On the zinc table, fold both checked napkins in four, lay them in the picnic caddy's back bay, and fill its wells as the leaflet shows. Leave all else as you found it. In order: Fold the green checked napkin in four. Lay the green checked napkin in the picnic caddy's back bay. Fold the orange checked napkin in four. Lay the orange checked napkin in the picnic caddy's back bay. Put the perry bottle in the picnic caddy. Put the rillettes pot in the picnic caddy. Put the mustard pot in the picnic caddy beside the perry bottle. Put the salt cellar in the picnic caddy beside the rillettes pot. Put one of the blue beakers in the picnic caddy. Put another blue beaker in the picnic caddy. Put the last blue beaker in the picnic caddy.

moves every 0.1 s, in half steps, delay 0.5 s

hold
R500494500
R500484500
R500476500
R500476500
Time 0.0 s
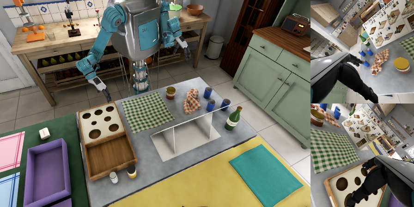C548 R423692442500600500574500433096t515488623i521606624m504606625e397665523 L553663519500600500426500567096t515512623i521394624m504394625e533667584

R500484500
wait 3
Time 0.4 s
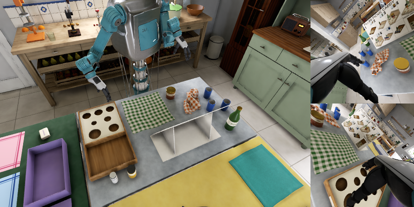C548 R423689442500600500574500433096t515488623i521606624m504606625e396665522 L553663519500600500426500567096t515512623i521394624m504394625e533667584

B501497495
B503488484
B506476468
B508465454
B509457442
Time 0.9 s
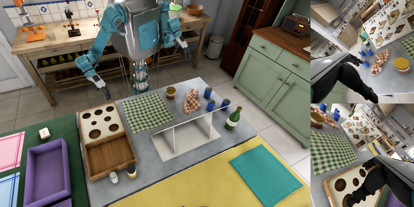C548 R423687442500600500575500433096t515488623i521606624m504606625e396664522 L553663519500600500426500567096t515512623i521394624m504394625e533667584

B510452435
B510450432
B510451433
B509454438
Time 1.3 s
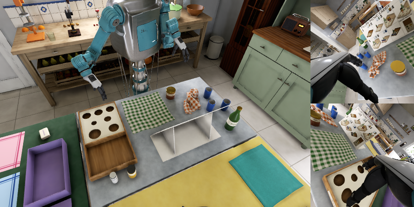C548 R414687440500600500571500430096t515488623i521606624m504606625e391664521 L548663511500600500429500570096t515512623i521394624m504394625e531667576

B508460446
B507469458
B505481473
B502492488
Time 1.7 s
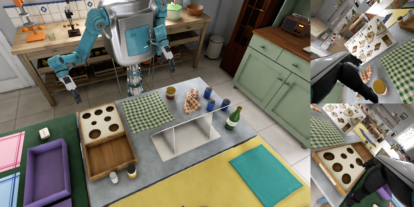C548 R372687436500600500554500416096t515488623i521606624m504606625e364664520 L517663475500600500446500584096t515512623i521394624m504394625e514667540

hold
hold
hold
hold
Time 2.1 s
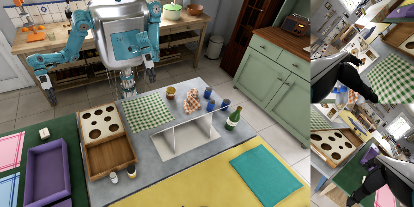C548 R341687438501600500541500409096t515488623i521606624m504606625e349664523 L491663455500600500459500591096t515512623i521394624m504394625e500667522

hold
hold
hold
R500508500e490500506 L500508500e502508499
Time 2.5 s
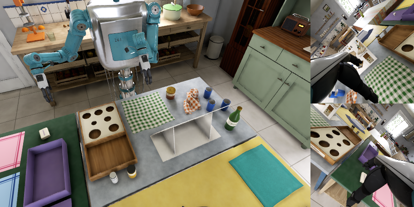C548 R340687439500600500540500408096t515488623i521606624m504606625e349664523 L490663454500600500460500592096t515512623i521394624m504394625e500667522

R500524500e480506514 L500524500e500524498
R500540500e478516515 L500542500e496542499
R500552500e480522514 L500556498502500500500e493550503
R500556500e485524513 L501562496e495552505
R500548500500500500500e488526509 L501558496502500500500e498548501
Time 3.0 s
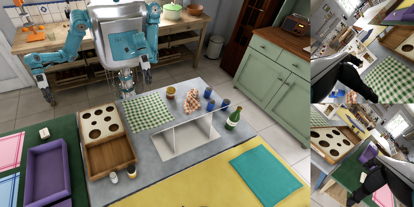C548 R340687439500600500540500408096t515488623i521606624m504606625e349664523 L490663454500600500460500592096t515512623i521394624m504394625e500667522

R500542500e488526506 L500552498503500503500e500546498
R500540500e488524507 L501550496e501544496
R500534500e488522507 L501544496502500500500e502544492
R500520500e486512507 L500526498e501532488
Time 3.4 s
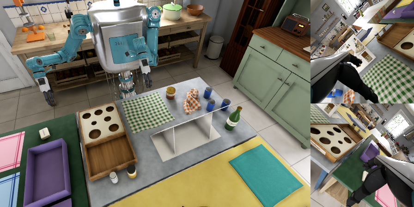C548 R340695439500600500540500408096t515488623i521606624m504606625e345667526 L490671454500600501460499592096t515512623i521394624m504394625e499675522

Re489500504
hold
hold
hold
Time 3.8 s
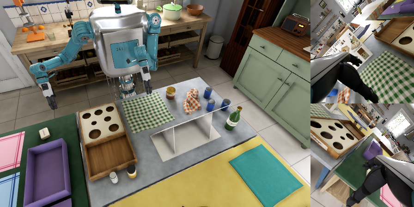C548 R340705439500600500540500408096t515488623i521606624m504606625e342672528 L490683453499600503460497592096t515512623i521394624m504394625e499685522

hold
R523502507500494500500t500503501i500497501m500497500 L504508493500508500500t500497501i500503501m500503500e521502499
R548504513500488500500t500508501i500492501m500491500 L506516485498518500500t500492501i500508501m500509500e541500499
R573506521500480500500t500512501i500489501m500488500 L510522476499526498500t500488501i500511501m500512500e557500501
